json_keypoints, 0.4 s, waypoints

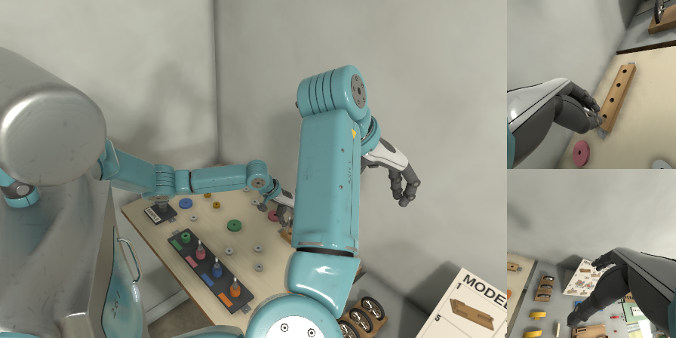R 553 -30 1295, 0 0 -100, 100 0 0, 96, tips 15 -12 123, 21 106 124, 4 106 125. L 569 349 870, 0 0 -100, -100 3 0, 9, tips 16 -36 124, 24 -60 125, 7 -60 125. Base. Camera 261 -415 1670, 19 79 -59, 98 -22 3
{"right": {"points": [553.1, -30.0, 1414.8, 494.8, -29.9, 1295.0, 610.8, -30.0, 1294.7], "thumb": [15.0, -12.0, 123.1], "index": [21.2, 105.6, 124.3], "middle": [4.0, 106.3, 125.3]}, "left": {"points": [569.4, 348.7, 989.5, 554.9, 349.4, 869.5, 583.7, 348.5, 869.5], "thumb": [15.5, -36.1, 123.9], "index": [23.7, -59.5, 125.3], "middle": [6.5, -60.4, 125.1]}, "base": [0.0, 0.0, 0.000]}

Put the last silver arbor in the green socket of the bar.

{"right": {"points": [552.7, -29.7, 1415.0, 494.5, -29.7, 1295.1, 610.5, -29.8, 1294.9]}, "left": {"points": [488.1, 360.5, 1004.4, 477.8, 360.9, 884.4, 497.8, 360.3, 884.3], "thumb": [15.9, -44.4, 121.8], "index": [23.4, -55.4, 124.2], "middle": [6.6, -55.3, 123.1]}, "base": [0.1, 0.0, 0.000]}
